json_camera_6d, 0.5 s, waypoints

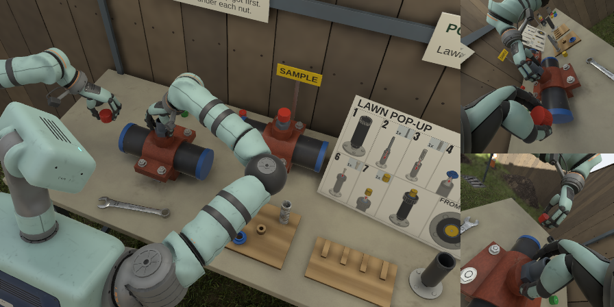R -192 -67 1172, 1 64 77, -85 -40 34, 45, tips 12 10 105, 20 68 105, 5 68 105. L -348 -106 1183, 0 63 78, -99 9 -8, 27, tips 13 -18 104, 20 -58 106, 5 -58 105. Base. Camera 1018, -1 -63 -77
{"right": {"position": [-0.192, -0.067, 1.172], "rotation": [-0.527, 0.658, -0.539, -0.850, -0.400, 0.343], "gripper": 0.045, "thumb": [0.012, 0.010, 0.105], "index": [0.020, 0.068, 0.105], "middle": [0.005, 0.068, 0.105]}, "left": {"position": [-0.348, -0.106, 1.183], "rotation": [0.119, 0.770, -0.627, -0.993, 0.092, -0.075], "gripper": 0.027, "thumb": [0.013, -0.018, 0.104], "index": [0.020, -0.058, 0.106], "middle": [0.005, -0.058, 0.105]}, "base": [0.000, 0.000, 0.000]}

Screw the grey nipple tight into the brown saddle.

{"right": {"position": [-0.192, -0.067, 1.172], "rotation": [-0.527, 0.657, -0.539, -0.850, -0.400, 0.343], "gripper": 0.019, "thumb": [0.013, 0.016, 0.104], "index": [0.020, 0.059, 0.105], "middle": [0.005, 0.058, 0.105]}, "left": {"position": [-0.348, -0.106, 1.183], "rotation": [0.119, 0.770, -0.626, -0.993, 0.092, -0.075], "gripper": 0.012, "thumb": [0.015, -0.039, 0.098], "index": [0.018, -0.048, 0.102], "middle": [0.005, -0.048, 0.102]}, "base": [0.000, 0.000, 0.000]}
